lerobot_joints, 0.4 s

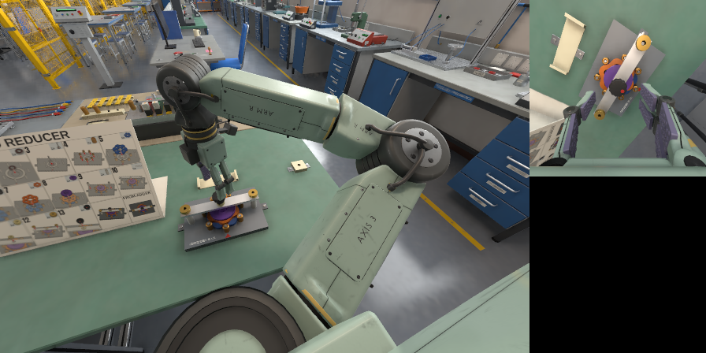R joints 72 106 -65 123 -62 100 123, 579 -33 162, 1 0 -100, -91 -42 -1, 71. Torso joints 590. Base. Camera 231 -30 521, 64 -26 -72, -38 -93 0
{"j1.pos": 71.6, "j2.pos": 106.4, "j3.pos": -65.0, "j4.pos": 123.0, "j5.pos": -62.4, "j6.pos": 100.4, "j7.pos": 122.9, "grip.pos": 59, "t1.pos": 590.1, "forward.pos": 0.0, "left.pos": 0.0, "turn_left.pos": 0.0}

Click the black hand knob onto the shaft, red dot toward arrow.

{"j1.pos": 71.1, "j2.pos": 108.7, "j3.pos": -61.8, "j4.pos": 119.6, "j5.pos": -59.1, "j6.pos": 103.2, "j7.pos": 122.2, "grip.pos": 66, "t1.pos": 590.3, "forward.pos": -0.1, "left.pos": 0.0, "turn_left.pos": 0.0}
